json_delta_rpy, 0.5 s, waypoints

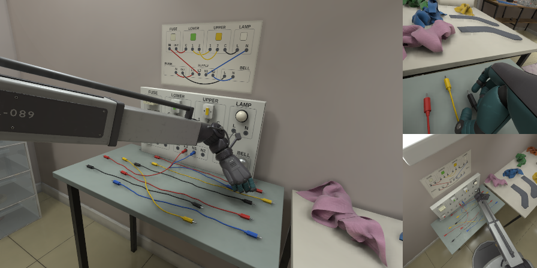R 789 -179 825, 45 -13 -88, -39 -92 -6, 15, tips 17 24 104, 17 72 105, 6 36 87, -8 32 78, -18 32 71. Base. Camera 239 -446 1191, 70 65 -29, 70 -71 8

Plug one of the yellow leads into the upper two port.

{"arm": {"position": {"x": 15.9, "y": -44.7, "z": -21.4}, "rotation": {"roll": 1.5, "pitch": -0.4, "yaw": -7.3}, "thumb": {"thumb_x": -0.1, "thumb_y": -0.2, "thumb_z": 0.0}, "index": {"index_x": 0.0, "index_y": -0.8, "index_z": 0.3}, "middle": {"middle_x": -0.2, "middle_y": 0.1, "middle_z": -0.3}, "ring": {"ring_x": 0.0, "ring_y": -0.2, "ring_z": -0.7}, "little": {"little_x": 1.1, "little_y": -0.4, "little_z": -0.5}}, "base": {"forward": 0.1, "left": 0.1, "turn_left": 0.0}}
